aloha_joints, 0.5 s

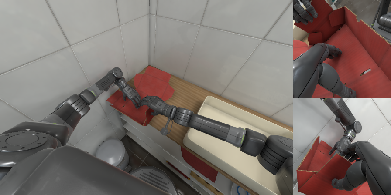R joints 61 19 -95 94 22 -12 36, 405 163 905, 22 49 -84, 21 82 53, 61, tips 15 8 124, 21 85 125, 4 85 125, -12 85 122, -27 87 109. L joints 42 37 -36 56 88 -91 -103, 463 307 815, 1 -3 -100, 23 97 -3, 96, tips 16 11 122, 21 -106 124, 4 -106 125, -13 -107 122, -28 -104 102. Torso joints 362. Base. Head 22 50. Camera 63 29 1449, 59 24 -77, 38 -93 0
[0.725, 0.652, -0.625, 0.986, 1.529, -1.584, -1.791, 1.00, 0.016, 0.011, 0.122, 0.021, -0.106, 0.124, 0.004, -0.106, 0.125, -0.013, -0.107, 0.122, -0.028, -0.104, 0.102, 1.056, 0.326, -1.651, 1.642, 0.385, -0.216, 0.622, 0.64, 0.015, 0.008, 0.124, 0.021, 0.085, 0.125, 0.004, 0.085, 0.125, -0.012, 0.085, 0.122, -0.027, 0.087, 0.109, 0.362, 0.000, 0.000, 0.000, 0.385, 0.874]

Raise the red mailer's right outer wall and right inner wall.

[0.717, 0.644, -0.639, 0.969, 1.507, -1.568, -1.796, 0.91, 0.015, 0.007, 0.123, 0.021, -0.105, 0.124, 0.004, -0.099, 0.127, -0.013, -0.107, 0.122, -0.028, -0.104, 0.102, 1.161, 0.251, -1.734, 1.512, 0.462, -0.030, 0.687, 0.59, 0.015, 0.014, 0.125, 0.020, 0.084, 0.126, 0.004, 0.084, 0.125, -0.012, 0.085, 0.122, -0.027, 0.087, 0.109, 0.361, 0.000, 0.000, 0.000, 0.387, 0.874]
